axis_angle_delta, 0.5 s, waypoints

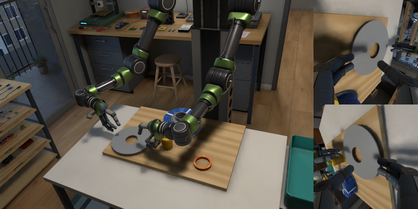R 627 -244 886, 7 69 -72, -7 -71 -70, 50, tips 0 -34 145, 12 33 146, -12 33 147. L 646 -51 886, -7 -69 -72, -8 -72 69, 50, tips 0 34 145, 12 -33 147, -12 -33 147. Base. Camera 1350 529 1681, -68 -47 -56, -50 86 -12

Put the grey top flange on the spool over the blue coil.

right position: 0.2 1.4 -2.2; gripper: 4.9; thumb: 0.0 0.0 0.0; index: 0.0 0.0 0.0; middle: 0.0 0.0 0.0
left position: 0.0 -1.3 -2.2; rotation: 0.73 0.60 0.34 0.1; gripper: 4.9; thumb: 0.0 0.0 0.0; index: 0.0 0.0 0.0; middle: 0.0 0.0 -0.1
base: 0.0 0.0 0.0
